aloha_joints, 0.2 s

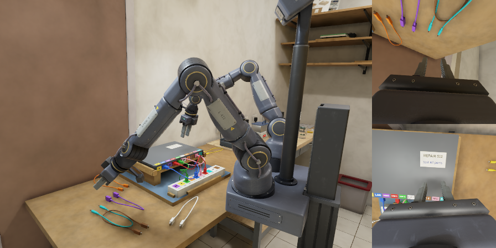R joints -15 35 6 92 -36 51 41, 540 -96 205, 26 -1 -97, -2 -100 0, 36. L joints 40 27 3 105 -68 -8 -132, 528 479 138, 71 11 -70, -31 94 -16, 35. Torso joints 585. Base. Camera -185 984 543, 54 -81 -21, -83 -56 2
[0.699, 0.471, 0.061, 1.828, -1.194, -0.146, -2.309, 0.32, -0.266, 0.612, 0.098, 1.600, -0.628, 0.886, 0.708, 0.32, 0.585, 0.000, 0.000, 0.000]

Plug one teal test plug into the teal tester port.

[0.590, 0.526, -0.122, 1.816, -1.135, -0.292, -2.421, 0.32, -0.267, 0.611, 0.099, 1.599, -0.627, 0.888, 0.707, 0.32, 0.585, 0.000, 0.000, 0.000]
